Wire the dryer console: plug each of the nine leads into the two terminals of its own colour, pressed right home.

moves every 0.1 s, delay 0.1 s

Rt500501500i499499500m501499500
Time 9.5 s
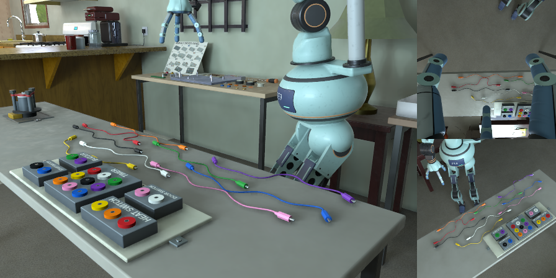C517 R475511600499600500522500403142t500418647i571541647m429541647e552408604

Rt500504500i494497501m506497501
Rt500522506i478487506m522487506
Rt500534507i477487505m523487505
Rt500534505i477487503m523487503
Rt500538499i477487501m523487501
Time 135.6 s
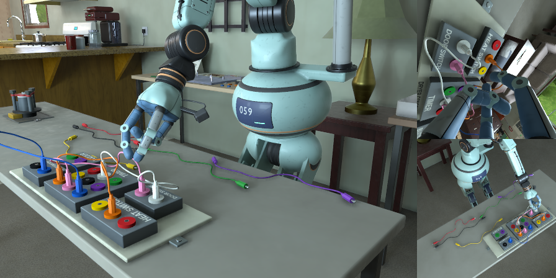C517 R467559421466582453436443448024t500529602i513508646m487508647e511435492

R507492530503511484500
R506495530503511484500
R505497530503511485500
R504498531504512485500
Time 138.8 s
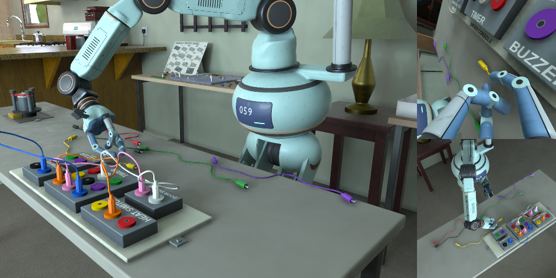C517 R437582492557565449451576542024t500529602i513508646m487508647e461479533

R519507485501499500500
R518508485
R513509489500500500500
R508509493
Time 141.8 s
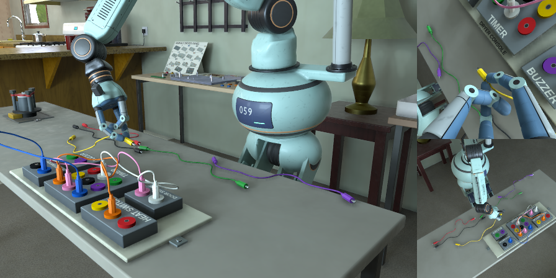C517 R444566484532590472415540533015t500529601i509503644m492503644e476445522

R500477495503490515500
R500477494502489516500
R499478493502489515500
R498480491502489515500
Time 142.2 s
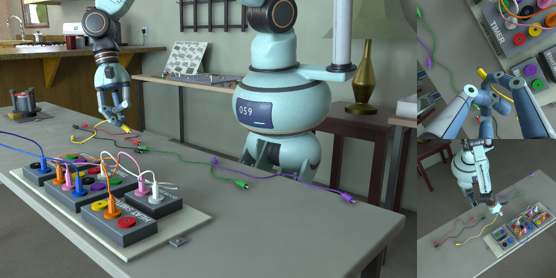C517 R443557482516596478405521522015t500529601i509503644m492503644e486433520

R497481488501489515500
R497483486501489515500
R496486485500489515500
R495488482499488515500
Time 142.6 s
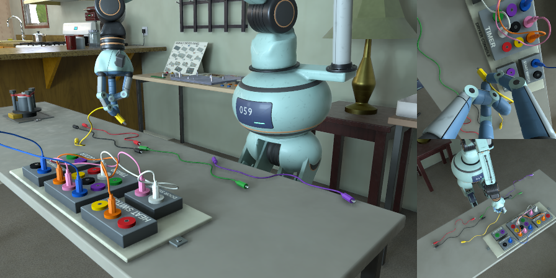C517 R441550476497598480400498505015t500529601i509503644m492503644e495426518

R495491481499488514500
R494495481499489514500
R494498480499488514500
R493501480499488515500
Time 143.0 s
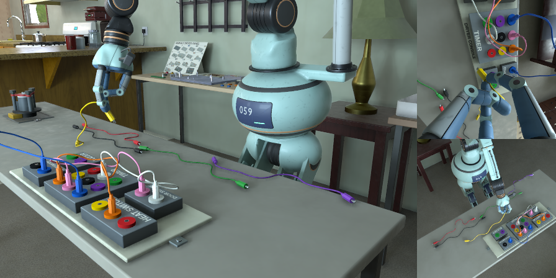C517 R438547466478595476405474485015t500529601i509503644m492503644e499424516

R493505480498488515500
R492508482498489515500
R492511484499489515500
R492513485500489514500
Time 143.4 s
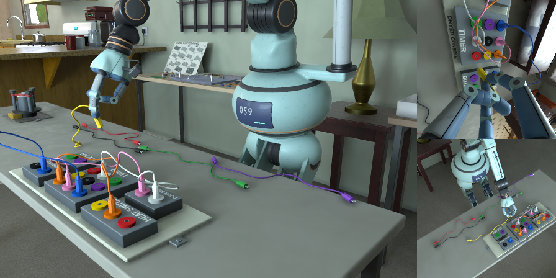C517 R434550459464588470415456472015t500529601i509503644m492503644e499427511

R492514487500490514500
R492516489500490514500
R492519489500491514500
R491523489499492511500
